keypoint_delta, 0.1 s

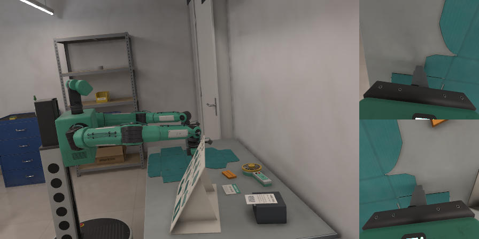R 38 611 1558, 0 100 1, 8 1 -100, 0. L 0 613 2005, -1 100 0, 8 0 -100, 0. Base. Camera 647, -2 21 98, 100 9 0

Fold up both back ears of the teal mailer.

R500503498499500500499500500 L499504500501499496500499505 B500500500
